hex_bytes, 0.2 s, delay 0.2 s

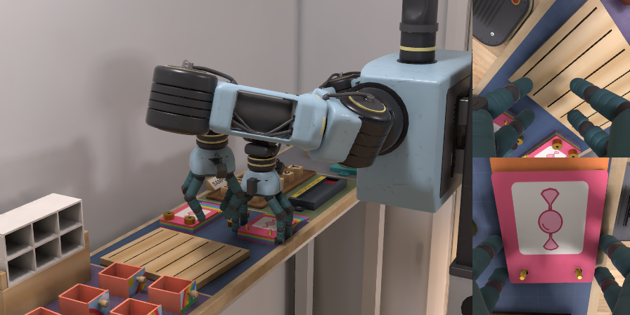R 50 612 1512, 0 100 0, 87 0 -50, 91, tips 19 -54 131, 19 53 131, -19 54 131, -19 -53 131. L -49 515 1366, -1 100 8, -98 1 -22, 34, tips 19 25 131, 19 -25 131, -19 -25 131, -19 25 131. Base. Camera 1455, 0 29 96, 100 1 0

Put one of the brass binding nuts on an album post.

8018007ED800800800206800800800800800800800800800800800800800800800800800800B14800800800800800800800800800800800800800800800
